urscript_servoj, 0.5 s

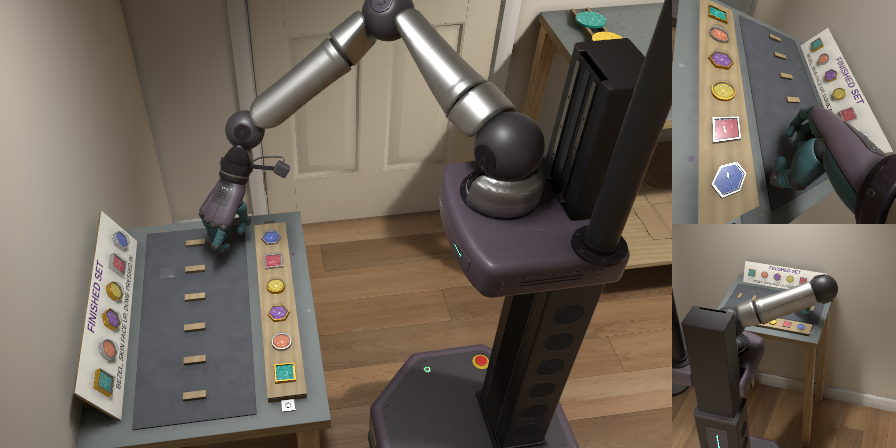R joints 64 74 55 87 -32 37 -64, 547 -152 880, -5 -4 -100, 64 77 -6, 21, tips 16 22 107, 17 72 107, 7 44 74, -10 40 66, -21 39 59. Torso joints 767. Base. Camera 486 878 1917, -10 -71 -70, -99 15 -1
servoj([1.1175, 1.2852, 0.9642, 1.5253, -0.5659, 0.6384, -1.1095])
rq_move(200)
set_thumb([0.016, 0.022, 0.107])
set_index([0.017, 0.072, 0.107])
set_middle([0.007, 0.044, 0.074])
set_ring([-0.010, 0.040, 0.066])
set_little([-0.021, 0.039, 0.059])
set_torso([0.767])
set_base([0.000, 0.000, 0.0000])

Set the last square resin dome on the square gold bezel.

servoj([0.8468, 1.4845, 1.0842, 1.0034, -0.5516, 1.0901, -1.4966])
rq_move(201)
set_index([0.016, 0.072, 0.107])
